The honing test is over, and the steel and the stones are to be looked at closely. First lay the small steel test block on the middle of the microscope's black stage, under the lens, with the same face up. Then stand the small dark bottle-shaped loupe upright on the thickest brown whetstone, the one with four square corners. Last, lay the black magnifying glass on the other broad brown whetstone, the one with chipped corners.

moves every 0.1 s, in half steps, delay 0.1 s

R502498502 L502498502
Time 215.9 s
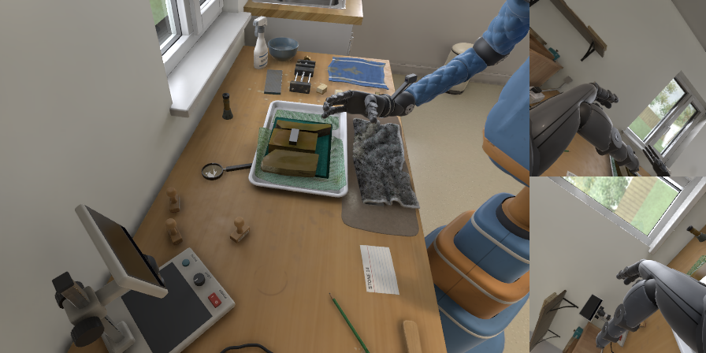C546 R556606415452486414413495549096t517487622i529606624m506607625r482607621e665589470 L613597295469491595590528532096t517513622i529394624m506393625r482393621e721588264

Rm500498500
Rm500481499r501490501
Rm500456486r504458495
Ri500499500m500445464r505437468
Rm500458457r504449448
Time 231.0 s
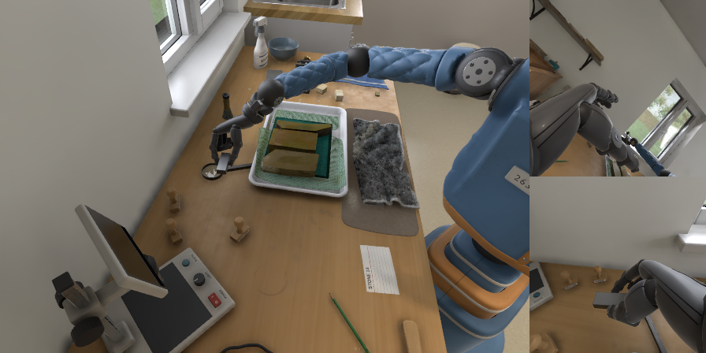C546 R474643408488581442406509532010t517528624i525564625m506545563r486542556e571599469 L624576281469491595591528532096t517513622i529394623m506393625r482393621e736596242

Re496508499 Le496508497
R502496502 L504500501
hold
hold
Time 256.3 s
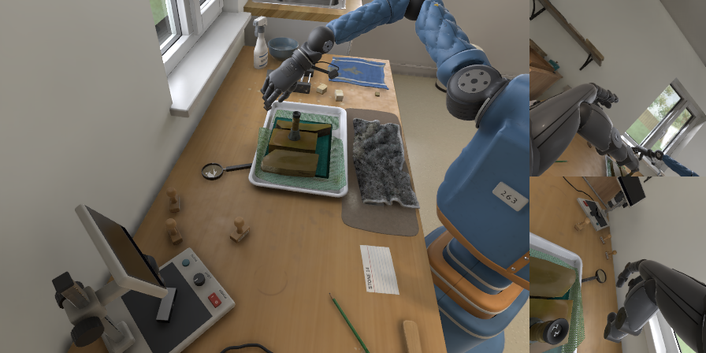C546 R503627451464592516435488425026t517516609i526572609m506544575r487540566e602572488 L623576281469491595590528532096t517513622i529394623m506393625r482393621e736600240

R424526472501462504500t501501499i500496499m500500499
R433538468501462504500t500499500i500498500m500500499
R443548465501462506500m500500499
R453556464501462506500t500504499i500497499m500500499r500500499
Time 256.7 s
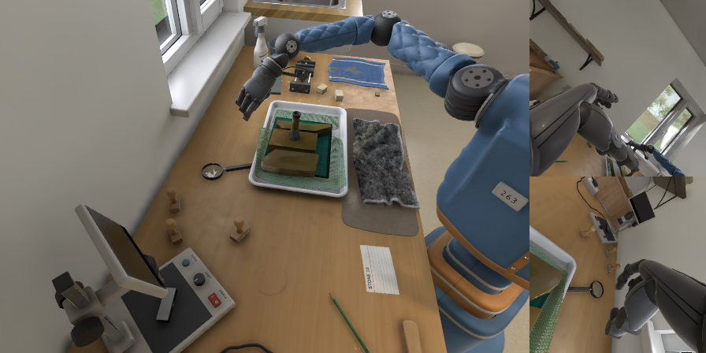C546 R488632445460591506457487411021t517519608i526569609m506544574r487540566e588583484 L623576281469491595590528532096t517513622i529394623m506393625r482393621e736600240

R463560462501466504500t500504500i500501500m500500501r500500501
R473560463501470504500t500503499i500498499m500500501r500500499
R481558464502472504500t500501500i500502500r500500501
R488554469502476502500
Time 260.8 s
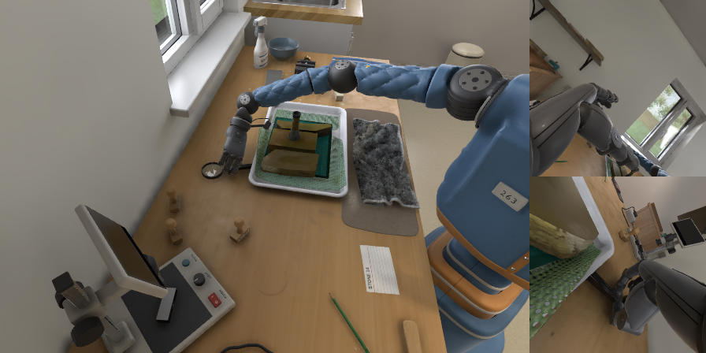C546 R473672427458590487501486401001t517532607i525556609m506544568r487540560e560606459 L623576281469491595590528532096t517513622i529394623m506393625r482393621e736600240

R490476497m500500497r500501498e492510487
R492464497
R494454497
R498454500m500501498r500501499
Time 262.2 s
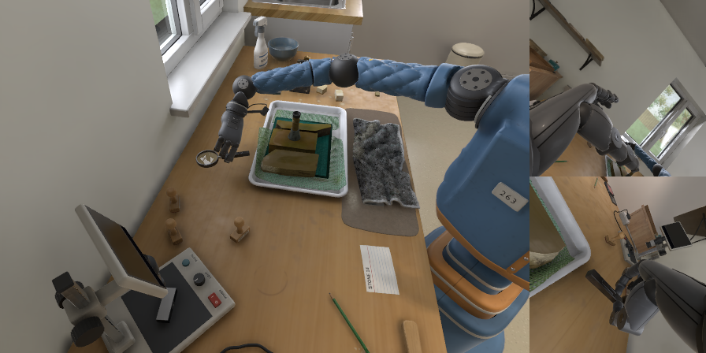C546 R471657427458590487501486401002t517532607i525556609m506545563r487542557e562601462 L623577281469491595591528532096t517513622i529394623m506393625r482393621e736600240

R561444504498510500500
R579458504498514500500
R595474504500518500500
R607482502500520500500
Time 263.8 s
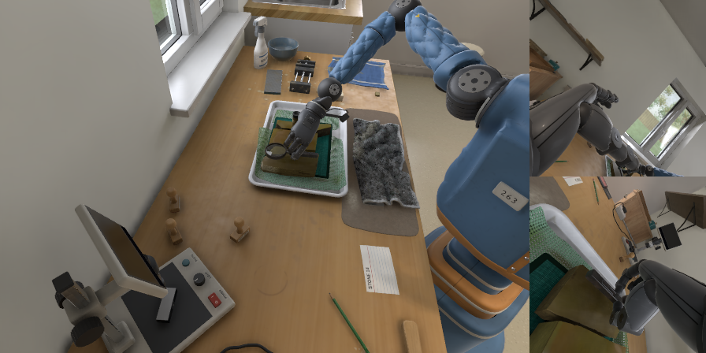C546 R523658430456590502466486407002t517532607i525556609m506545563r487542557e602573488 L623577281469491595590528532096t517513622i529394623m506393625r482393621e736600240

R502522502
R502516502
R502508500
hold
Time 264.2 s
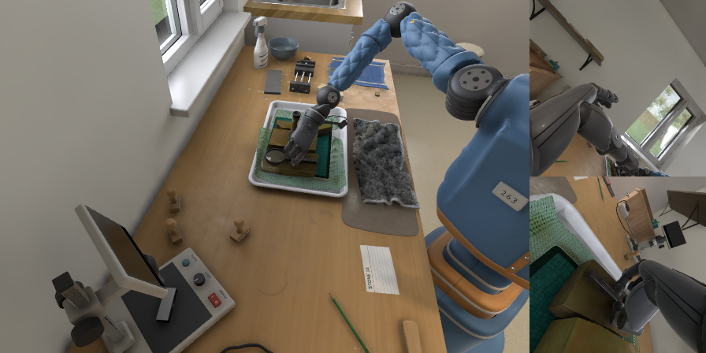C546 R523663430455589502466485407002t517532607i525556609m506545563r487542557e600577489 L624576281469491595590528532096t517513622i529394623m506393625r482393621e736600240

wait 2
Rt502511495i499488493
Rt500502499i500498499
R502502502t500499500i500501500
R502500502t500498500i500502500
Rt500498500i500503500
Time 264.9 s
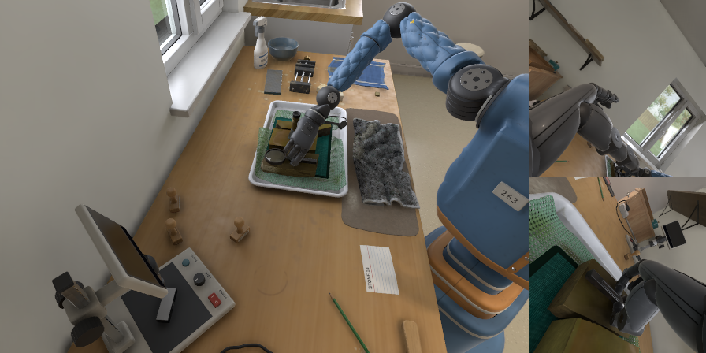C546 R523663430455589502466486407003t516531607i525556609m506545563r487542557e600577489 L624577281469491595590528532096t517513622i529394623m506393625r482393621e736600240

R504496499t500497500i500503500
R504484499t500493502i501511501m500499503r500499503
R502468500t501489501i502515500m500500506r500499505
R502454498t501487503i502517500m500500506r500498506
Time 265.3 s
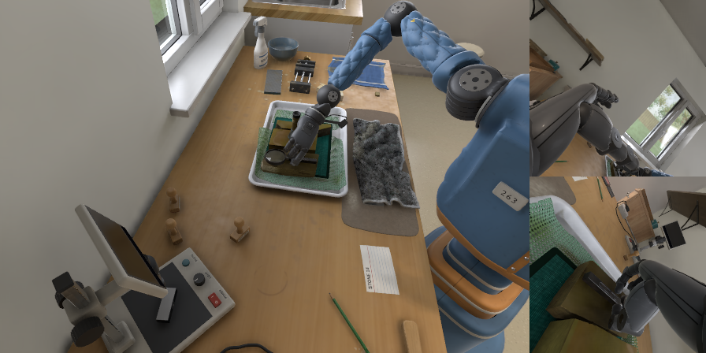C546 R524661430456590502466486407012t516525608i526564609m506544565r487541559e601576489 L623577281469491595590528532096t517513622i529394623m506393625r482393621e736600240

R501444494t500484509i501516506m500500506r500499506
R498434482t500485513i501516514m500500505
R494428471t500488512i501509512m500499504r500500503
R495432460t500495505i500504506m500500503
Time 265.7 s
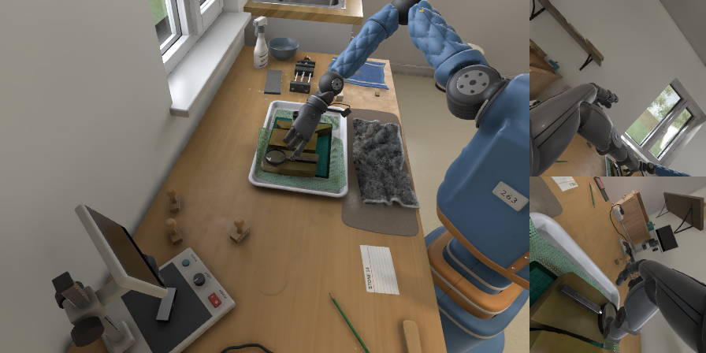C546 R523649427456590502466486407042t517506619i527586620m506544573r487540565e602567487 L624576281469491595590528532096t517513622i529394623m506393625r482393621e736600240

R495440458i500501502
R495448462m500500501
R496456468
R499464476
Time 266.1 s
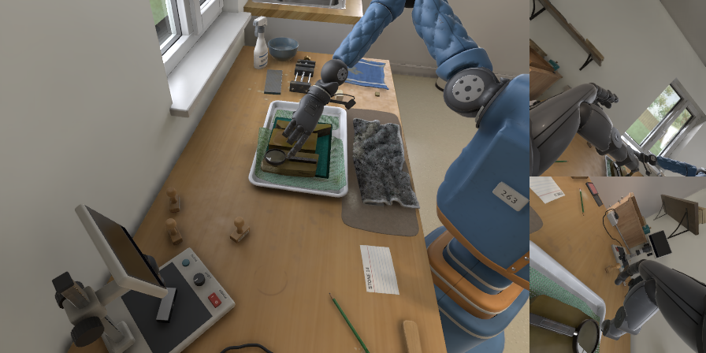C546 R522637418456590503466486407046t517504622i527589624m506544575r487540566e599554480 L624577281469491595590528532096t517513622i529394623m506393625r482393621e736600240

R500472482
R499482490
hold
hold
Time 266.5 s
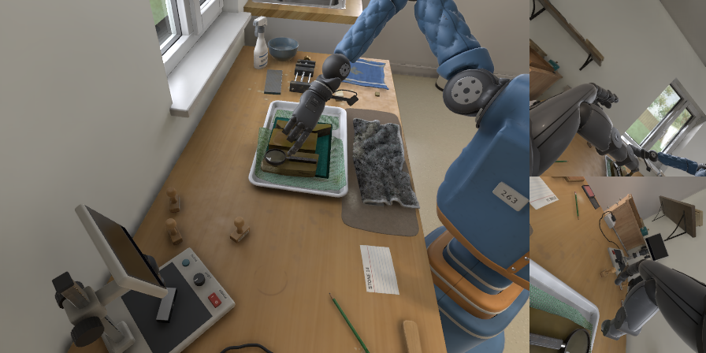C546 R521632415456590502466486407046t517504622i527589624m506544575r487540566e598549476 L624577281469491595590528532096t517513622i529394623m506393625r482393621e736600240

hold
hold
hold
R502500504
hold
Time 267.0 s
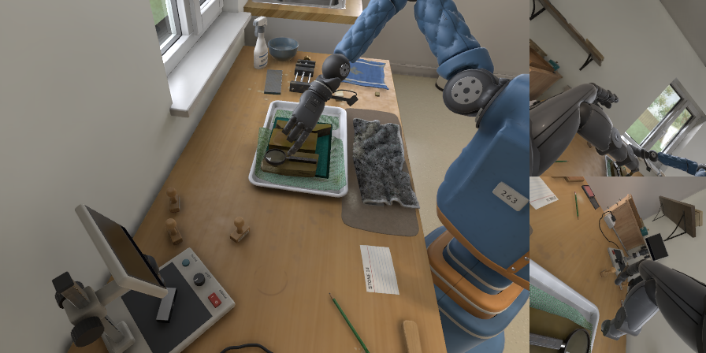C546 R521632415456590502466486407046t517504622i527589624m506544575r487540566e598549477 L624577281469491595590528532096t517513622i529394623m506393625r482393621e736600240

hold
hold
hold
hold
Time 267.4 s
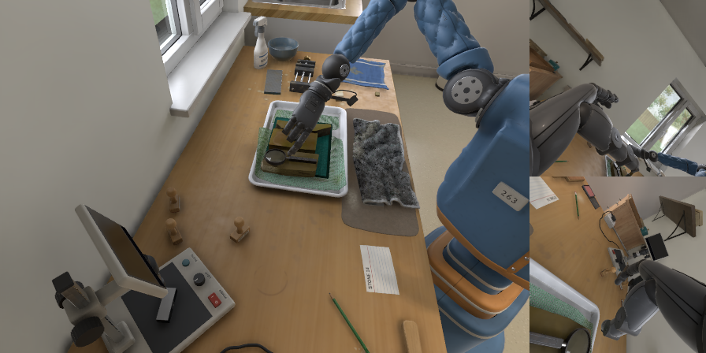C546 R521632415456590502466486407046t517504622i527589624m506544575r487540566e599549477 L624577281469491595590528532096t517513622i529394623m506393625r482393621e736600240

hold
hold
hold
hold
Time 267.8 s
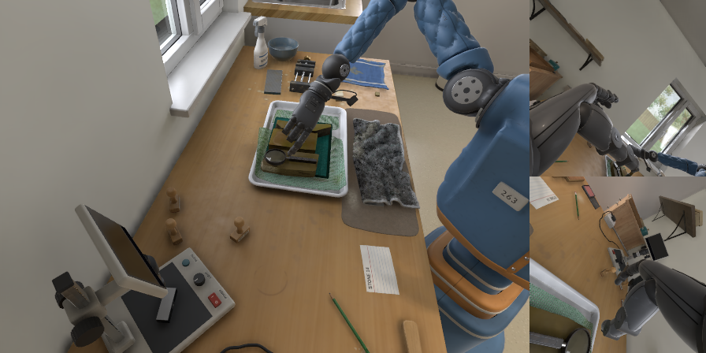C546 R521632415456590502466486407046t517504622i527589624m506544575r487540566e599549477 L624577281469491595590528532096t517513622i529394623m506393625r482393621e736600240

done
